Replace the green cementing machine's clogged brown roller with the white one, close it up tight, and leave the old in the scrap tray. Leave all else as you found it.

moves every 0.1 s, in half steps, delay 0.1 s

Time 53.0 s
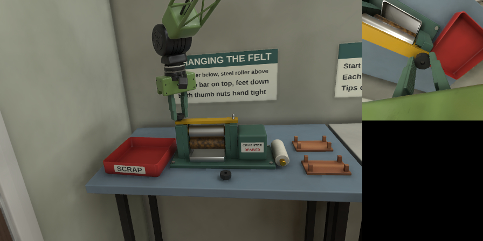C519 R493571448500600500423500437028e549452363

R499498503500420500500
R499498503500420500500
R498498501500420500500
R498498501500420500500
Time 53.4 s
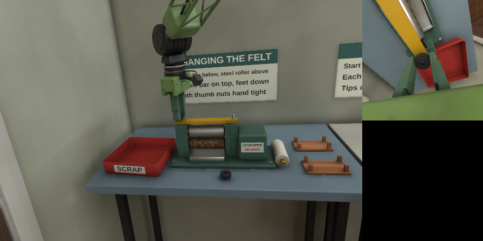C519 R493571448500600500473500404028e549452363

R498498501500420500500
R498498501500420500500
R498498501500418500500
R498498501500418500500
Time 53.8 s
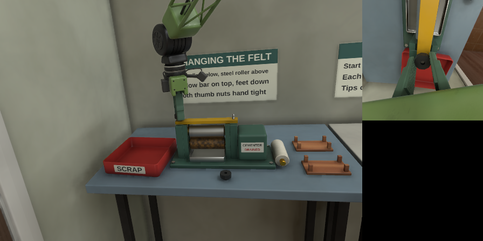C519 R493571448500600500533500406028e549452363

R498498501500420500500
R498498501500420500500
R498498501500420500500
R498498501500420500500
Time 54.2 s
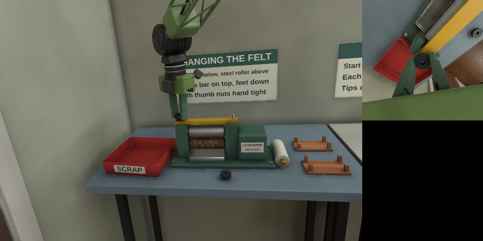C519 R493571448500600500581500442028e549453363

R500498500500420500500
R500498500500420500500
R499498498500420500500
R499498498500420500500
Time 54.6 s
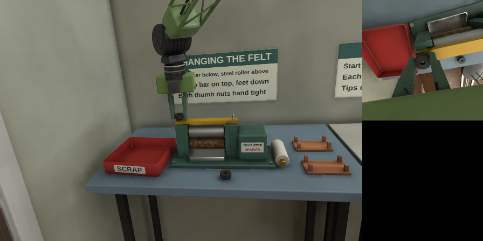C519 R493571448500600500600500499028e549453363

R500498500500430500513
R500498500500460500500
R500498500500486500500
hold
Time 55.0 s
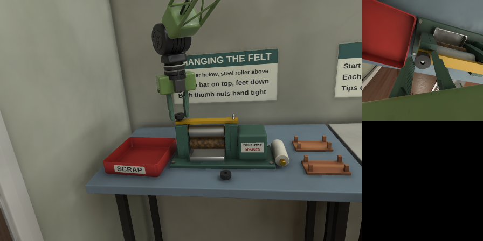C519 R493571448500600500595500532041e549453363

hold
hold
R500500500500534500500
R500500500500568500500
R500500500500580500500
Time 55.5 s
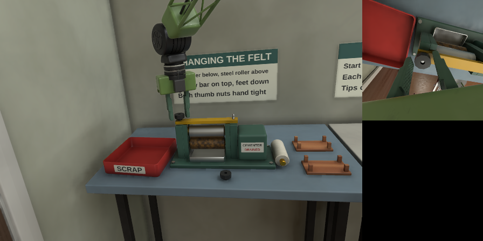C519 R493571448500600500599500515041e549453363

R500502500500580500500
R500502500500580500500
R500500500500580500500
R500500500500580500500
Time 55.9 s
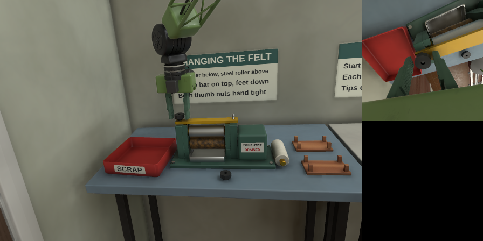C519 R493571448500600500590500456041e549453363

R500500500500580500500
R500500500500580500500
R500500500500580500500
R500500500500580500500
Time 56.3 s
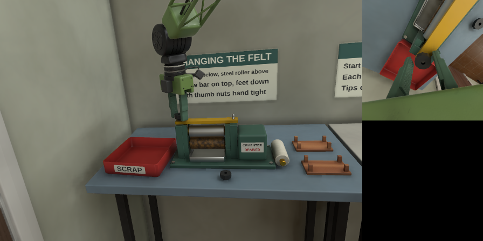C519 R493571448500600500548500412041e549453363

R500500500500580500500
R500500500500578500500
R500500500500578500500
R500500500500580500500
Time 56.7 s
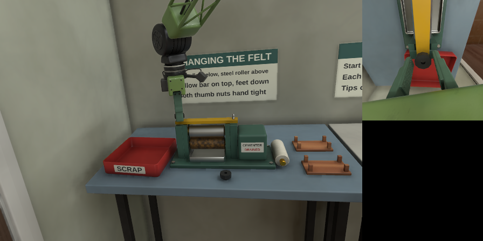C519 R493571448500600500490500401041e549453363

R499500498500580500500
R500500500500580500500
R500500500500580500500
R500500500500580500500
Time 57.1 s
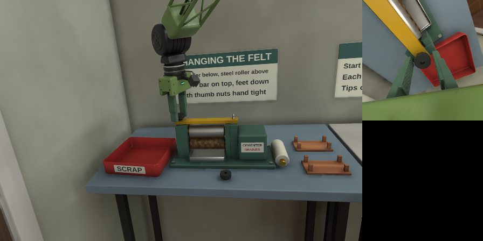C519 R493571448500600500435500424041e548452363

R500500500500580500500
R500500500500580500500
R500500500500580500500
R500500500500578500500
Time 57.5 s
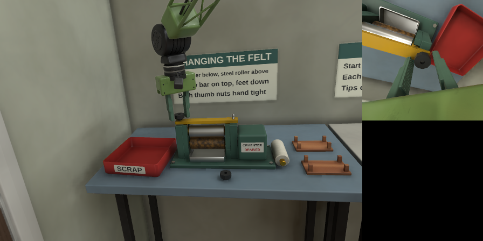C519 R493571448500600500403500475041e548453363

R500500500500578500500
R500500500501580502500
R500500500501580502500
R502500499500580500500
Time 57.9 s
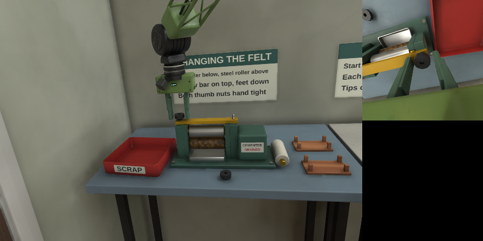C519 R493571448500600501406500535041e548452363

R500500500500580500500
R500500500500580500500
R500500500500580500500
R500500500500580500500
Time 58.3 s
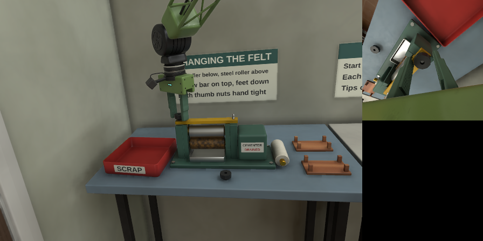C519 R493571448500600500443500582041e548453363

R500500500500580500500
R500500500500580500500
R500500500500578500500
R500500500501578502500
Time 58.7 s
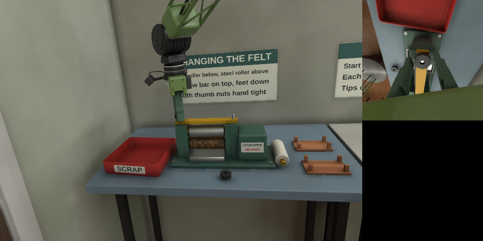C519 R493571448500600500500500600041e548453363

R500498500501580502500
R500500500500580500500
R500502500500572500478
R500500500500544500500
